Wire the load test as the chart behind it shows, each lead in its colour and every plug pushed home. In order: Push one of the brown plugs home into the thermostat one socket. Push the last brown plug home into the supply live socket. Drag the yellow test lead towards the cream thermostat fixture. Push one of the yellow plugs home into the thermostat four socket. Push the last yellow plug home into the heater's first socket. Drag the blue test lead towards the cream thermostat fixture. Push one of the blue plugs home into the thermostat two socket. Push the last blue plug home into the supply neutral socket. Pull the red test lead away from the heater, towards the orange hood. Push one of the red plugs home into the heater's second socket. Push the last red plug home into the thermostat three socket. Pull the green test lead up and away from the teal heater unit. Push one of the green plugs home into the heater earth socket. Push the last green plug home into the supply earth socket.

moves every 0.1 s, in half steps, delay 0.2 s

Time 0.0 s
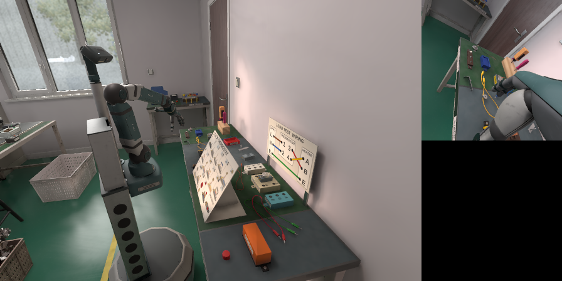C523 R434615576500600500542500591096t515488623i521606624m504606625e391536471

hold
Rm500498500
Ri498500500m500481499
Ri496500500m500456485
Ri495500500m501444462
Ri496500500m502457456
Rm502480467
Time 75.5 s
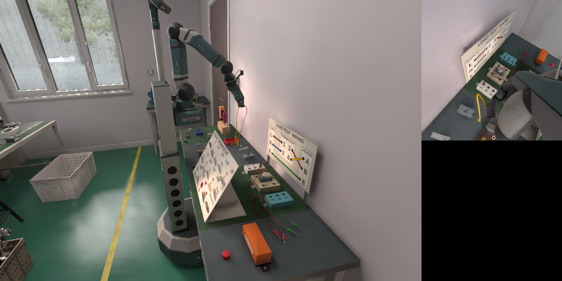C523 R540574546517585549530543415000t518541606i519552608m507545563e450470570

R500500500500500500500
Rm500500501
hold
hold
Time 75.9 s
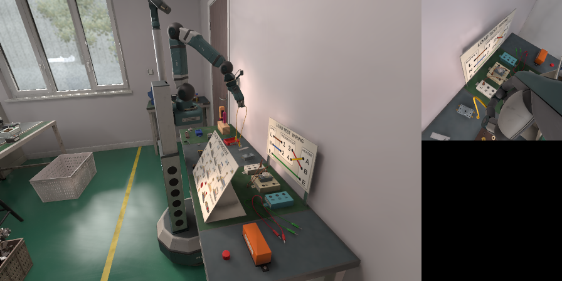C523 R540574546517585549530543415000t519541606i520552608m507544566e450470570

hold
hold
hold
hold
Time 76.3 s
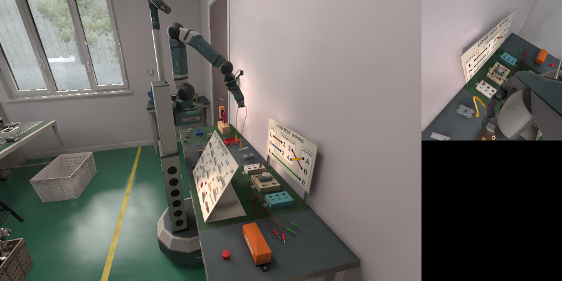C523 R540574546517585549530543415000t519541606i520552608m507544566e450470570

hold
hold
hold
hold
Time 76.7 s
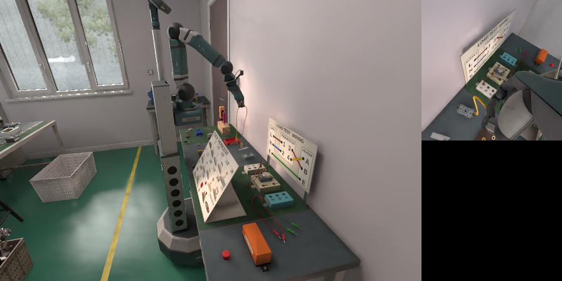C523 R540574546517585549530543415000t519541606i520552608m507544566e450470570

hold
hold
hold
hold
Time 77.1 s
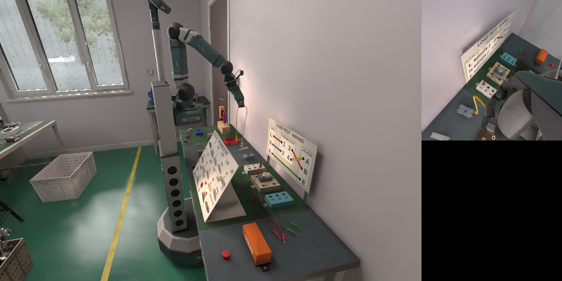C523 R540574546517585549530543415000t519541606i520552608m507544566e450470570

hold
hold
hold
hold
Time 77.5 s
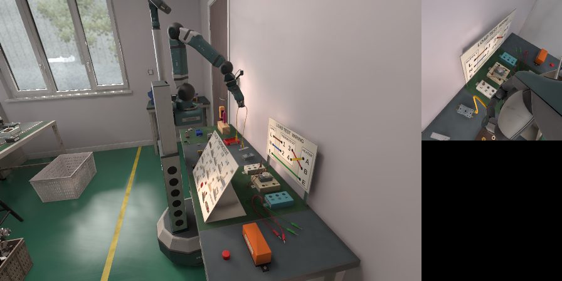C523 R540574546517585549530543415000t519541606i520552608m507544566e450470570

hold
hold
R498506500502504501500
R496512499505508503500
R493520497508514506500
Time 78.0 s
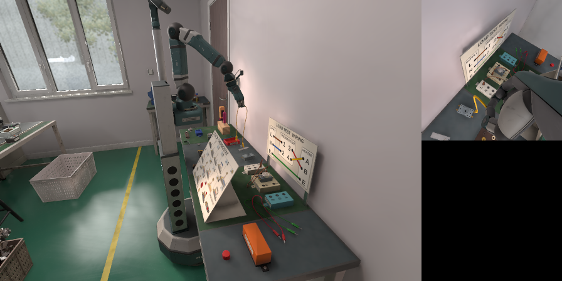C523 R540574546517585549530543415000t519541606i520552608m507544566e450470570

R491526498508518508500
R489532498509520510500
R489534498509520510500
R489536498509522512500
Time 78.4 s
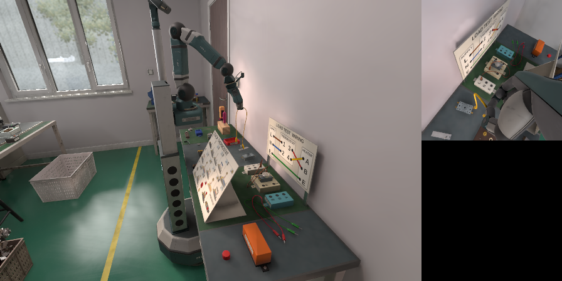C523 R539578546518584552520548415000t519541606i520552608m507544566e453469569

R489540496509522512500
R489544496509522512500
R489546496507522513500
R488542494507520511500
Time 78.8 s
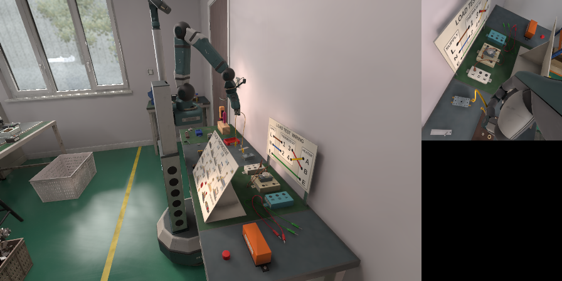C523 R537586546520581554502555417000t519541607i520552608m507544566e461469566

R490538492504516509500
R491534490503512505500
R495530487501508504500
R497528486501506504500
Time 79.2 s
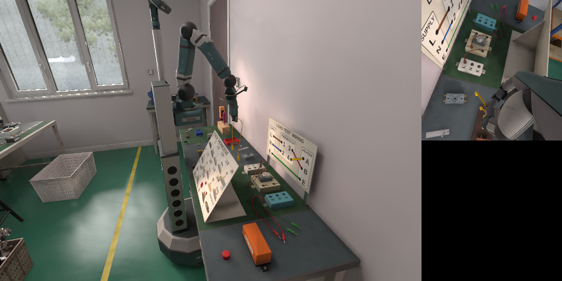C523 R534595545521580556485559421000t519541607i520552608m507544566e470470562

R497528486500504502500
R496526484500504502500
R494526483500506502500i500497498
R494526483500506500500
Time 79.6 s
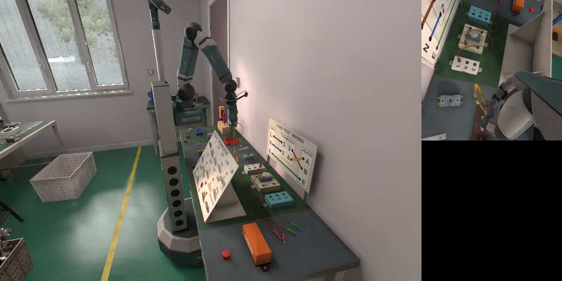C523 R534602542522580556480559422000t519541607i520552608m507544566e476472559

R496526484
R496528484500502500500
R497530486500502498500
R498530482497502497500
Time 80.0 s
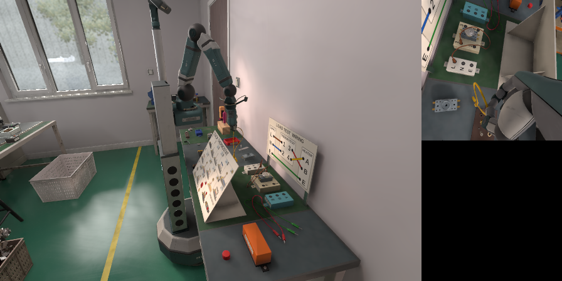C523 R533607539523580555477560423000t518541606i519552608m507544566e481474555

R498530476497502497500
R498532476497500497500
R498536476497500495500
R500536473494498493500
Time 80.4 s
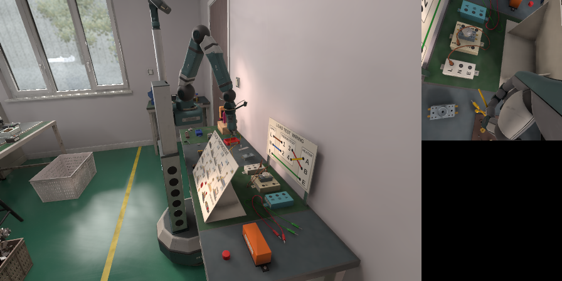C523 R532614535526580554477559423000t518541606i519552608m507544566e487477550

R501536471494498493500
R501538467494498493500
R499538461492496494500
R500538457492496494500
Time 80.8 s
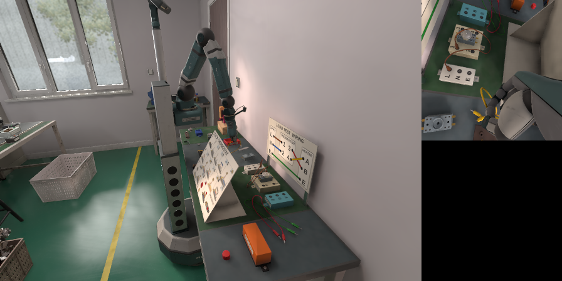C523 R533622529528581551480557421000t518541606i519552608m507544566e493481544

R500538457492496494500
R500540457493496496500
R500540455493494497500
R500540455494494499500
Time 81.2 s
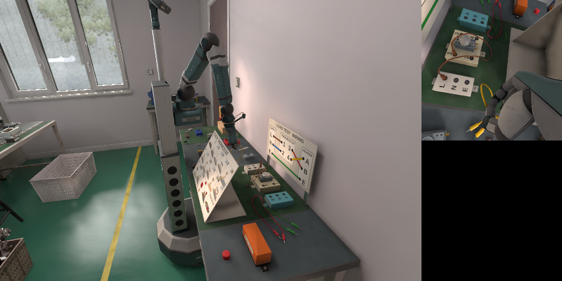C523 R533630521530582548485554417000t518541606i519552608m507544566e498487536

R500540455496494499500
R499540453496492501500
R499540453497492503500
R500540457499492502500
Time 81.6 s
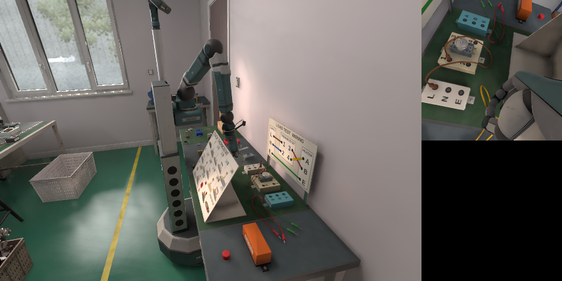C523 R533639511529584546489551414000t518541606i519552608m507544566e502495527

R501540461499492504500
R500534465499494504500
R499528469499494502500
R498524476
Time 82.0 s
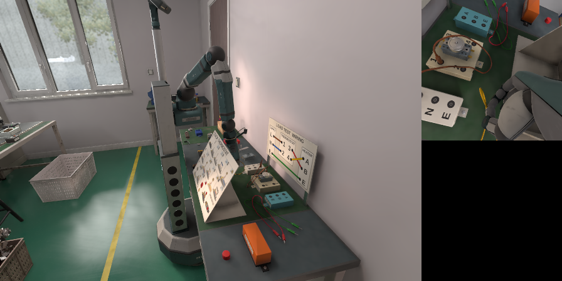C523 R533647503524585546493549413000t518541606i519552608m507544566e505504519

R500522482500496502500
R501518485
R500514490
R499508494
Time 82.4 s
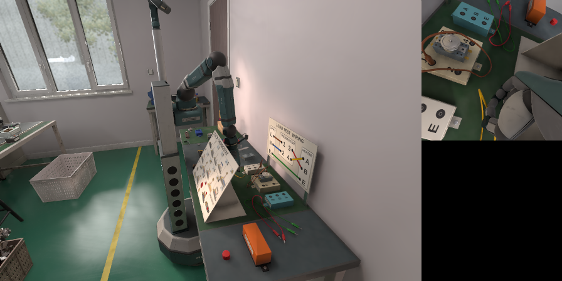C523 R533653497520586547495549413000t518541606i519552608m507544566e506509514

hold
hold
hold
Rt499501499i500499499m500500501
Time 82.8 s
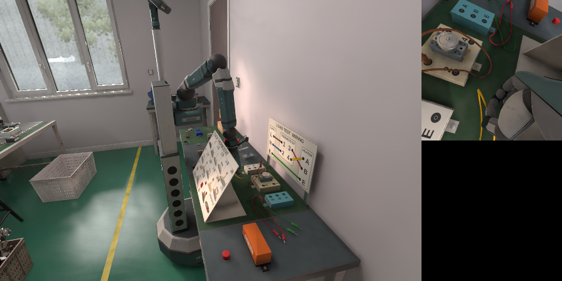C523 R533656496520586547496549413000t518541606i519552608m507544566e506511513

Rt499495500i499505500m500500502
Rt499489501i498512500
Rt499488500i498513500m500498505
R500500500500498500500t500490500
Rm500500505
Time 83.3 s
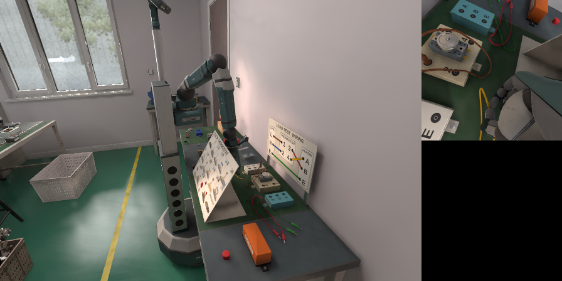C523 R533655495520586547496549413002t517534607i518560608m507544568e506511513

Rt500498500
hold
hold
hold
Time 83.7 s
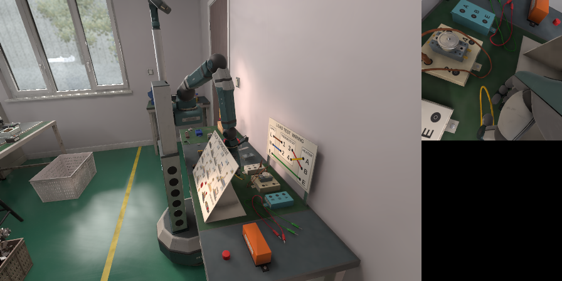C523 R533655495519586547496549413012t517527606i517566608m507543573e506511513

hold
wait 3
R503494512498492499500
R506488527494480499500
R509482547492464500500
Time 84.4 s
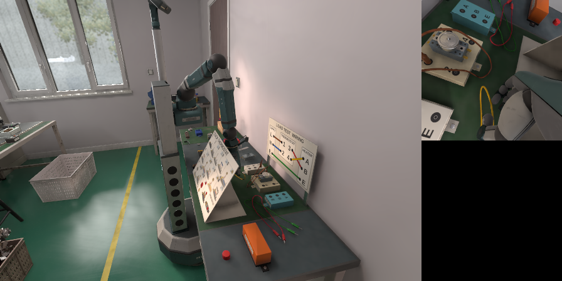C523 R533655495519586547496549413012t517527606i517566608m507544574e506511513

R515474564487450499500
R516470578483438498500
R516474585479432497500
R507490585473432490500
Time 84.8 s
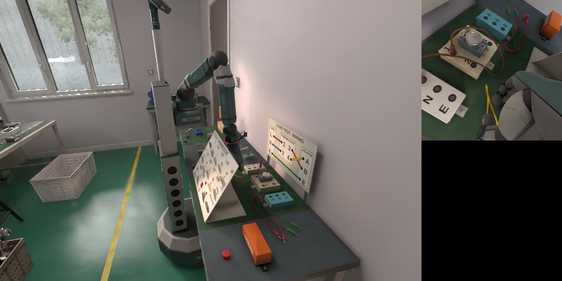C523 R535652504509589545519543412012t517527606i517566608m507544574e508507519

R498506581468438485500
R489520568466448479500
R486526555468460479500
R489522540477472483500
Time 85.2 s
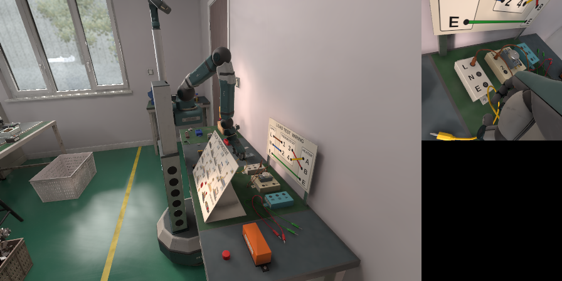C523 R535649520496596527562523425012t517527606i517566608m507544574e513505528

R494514526485482489500
R497506513492492494500
hold
hold
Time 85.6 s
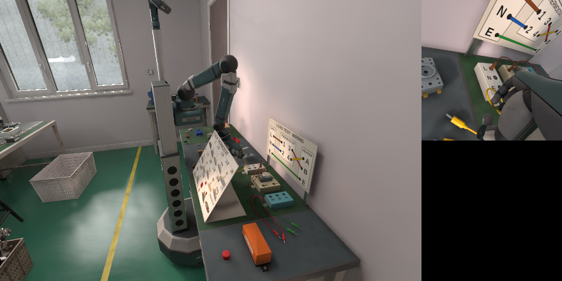C523 R533654528504600508579502439012t517527606i517566608m507544574e522515529

hold
R509490496502502500500t499490501i499510500
R516478488501504498500t498490501
R521468483501506498500t498492500
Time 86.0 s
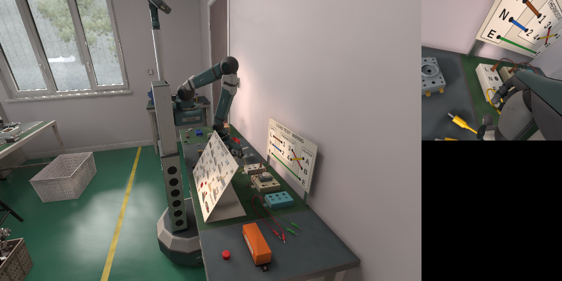C523 R533654529505600507580500440012t517527606i517566608m507544574e522516529

R523464482503506497500t500497499
R526462482503508497500
R525462482503508497500
R521466483
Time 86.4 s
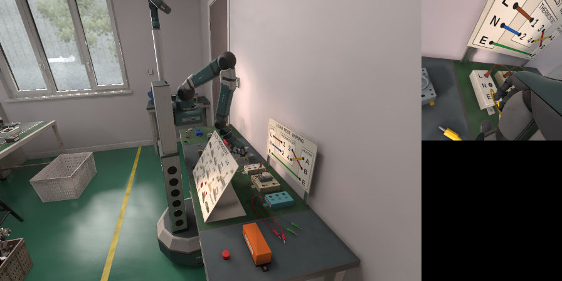C523 R537648526507599509578500437027t515518607i516576608m507544574e519509531

R517474486502504500500
R510486491
R503494497
hold
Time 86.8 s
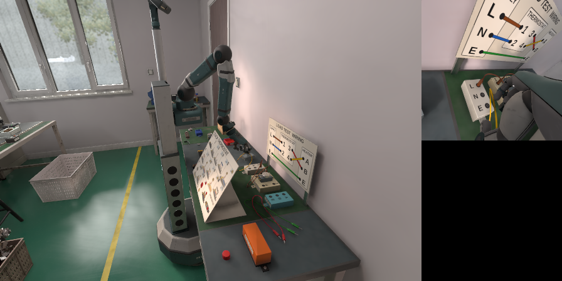C523 R542641522509599510575500434027t516518606i516576608m507544574e514501533

hold
hold
hold
hold
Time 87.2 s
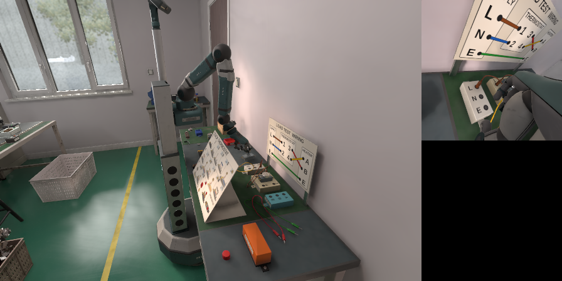C523 R542640522509599511575501434027t516518606i516576608m507544574e513500533

hold
hold
Rt499508501
hold
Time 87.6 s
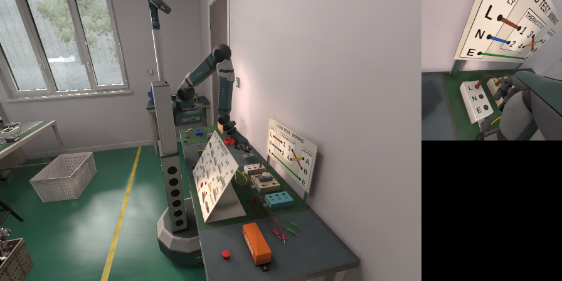C523 R542640522509599511575501434027t516518606i516576608m507544574e513500533

Rt499508500
Rt499505500
Rt499504500
Rt499503500
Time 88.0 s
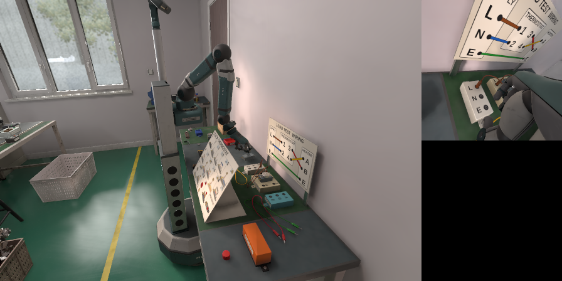C523 R542640522509599511575501434019t515525607i516576608m507544574e513500533

Rt498503500
Rt498503500
hold
Rt499501501
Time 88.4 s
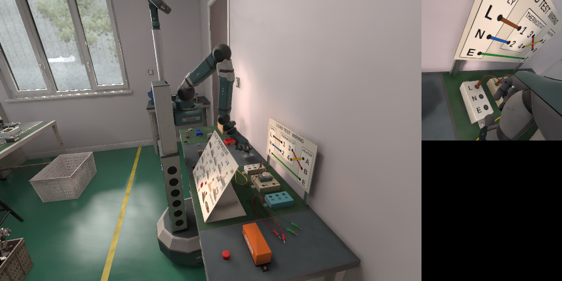C523 R542640522509599511575501434016t514529607i516576608m507544574e513500533

Rt499500501
Rt499500501
R500504502t502491500i499502500
R498518511498494500500t503480508i499511514
R497536521495486503500t503473515i499517518
R497552531493480506500t502474515i500514514
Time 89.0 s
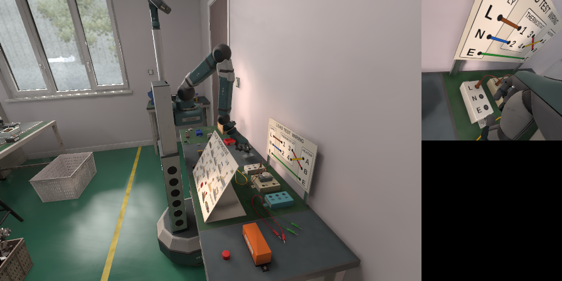C523 R542641522509599511575501434016t512529608i516577608m507544574e513501533

R496560536491476506500t501484508
R495562538491474504500i500504500
R495560538491476504500t500497500i500503500
R496552534493478504500
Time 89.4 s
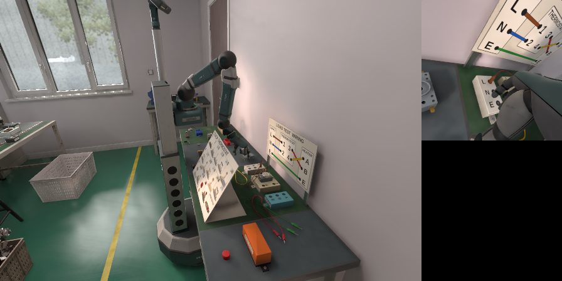C523 R541651528504600507583500444054t515499624i515594625m507544574e521511533

R496542528495482503500
R498524517497490503500
hold
hold
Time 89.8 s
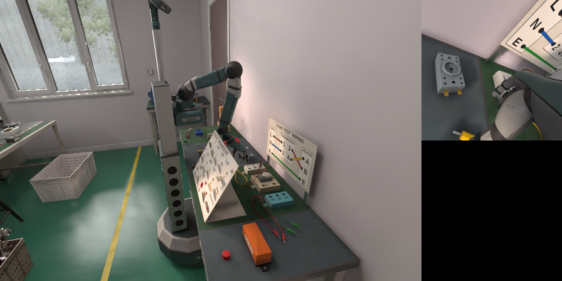C523 R540662535500600501591500458058t515497624i515597625m507544574e529523535

hold
R500508500
R500516500
R501518498
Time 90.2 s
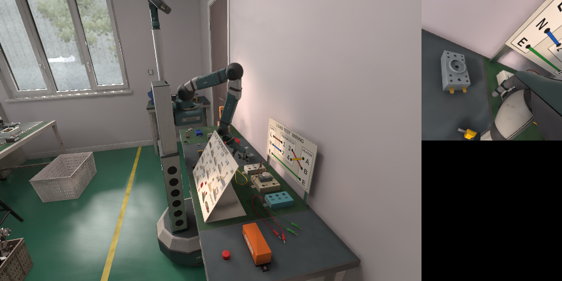C523 R540663535500600500592501460059t515497624i515597625m507544574e530524536

R501514498
R500508500
hold
hold
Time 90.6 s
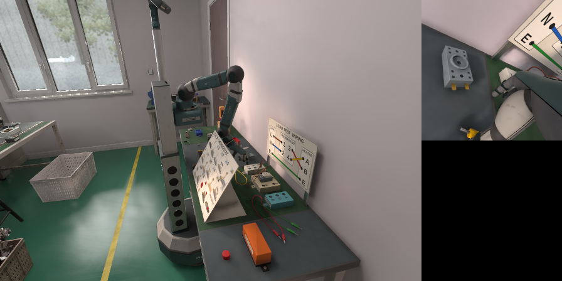C523 R540667535499600500591501460059t515497624i515597625m507544574e531528535

hold
hold
R502500500t500508499i500491496
R503500497t500512493i500488492
R505500497t500513489i500487487
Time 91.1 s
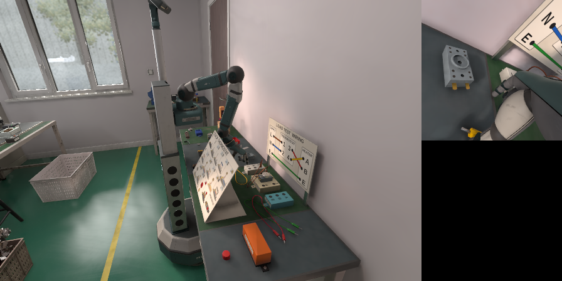C523 R540667535499600500591501460059t515497624i515597625m507544574e531528535

R505500497t500513484i501488485
R505500497t501512488i501489490
R507500496t501513492i501490495
R507500496t501510497i501491499
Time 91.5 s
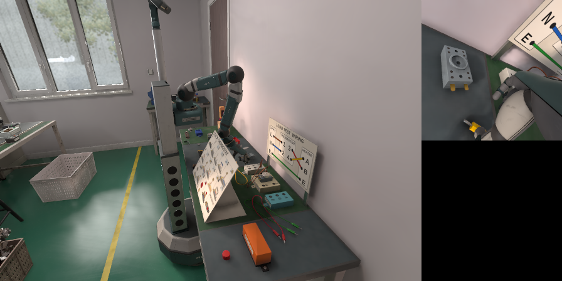C523 R541667535499600500591501460035t516511614i515580613m507544574e531528535

R507500496t501504499i501495500
R505500497i501496500
R505500497t500499500
Rt500501500
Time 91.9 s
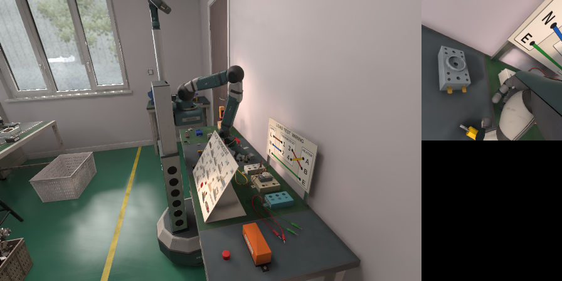C523 R543667534499600500591501460017t517524607i517569608m507544574e531528535

R502496500t500504500i500499500
R500482498t500501499i500498499
R497470497496496501500t500503499i500496499m500500498
R491478488486484503500t500500499i500499500m499500500
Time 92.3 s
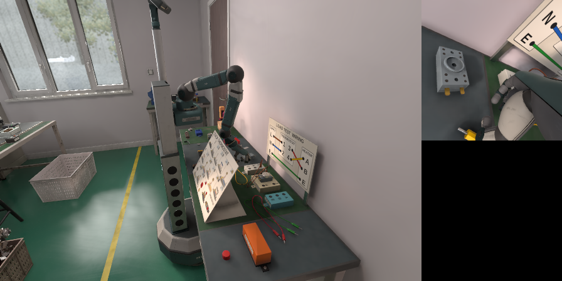C523 R543667533499600500591501460016t517525607i518567608m507544574e531527535

R485492479476474503500t500503499i500498499m500500499
R480504474471468507500t500501501i500502501m500500502
R480506474469466507500
R484506477473472506500
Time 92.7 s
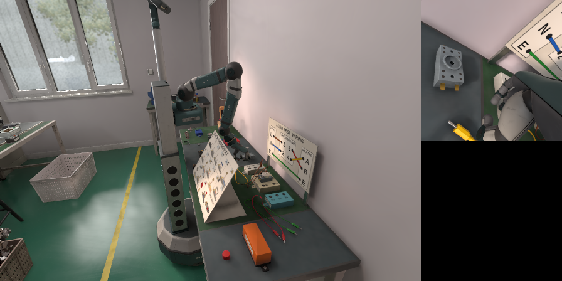C523 R542662530498600490595499469012t517527606i518565607m506544573e529523534

R488504484481480505500
R494502491491490504500
hold
hold
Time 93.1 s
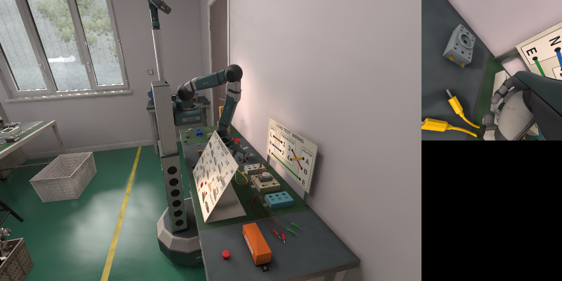C523 R538664525497596471599500490012t517528607i518566608m506544575e528526531

hold
R499502502503506497500
R495506505509514494500
R494508510516524490500
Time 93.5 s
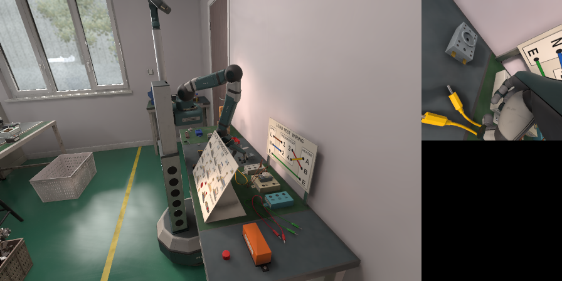C523 R538664525497595470600500490012t517528607i518566608m506544575e528526530

R493510514524532486500
R491512516527538483500
R490514517529540483500
R490516517531540483500
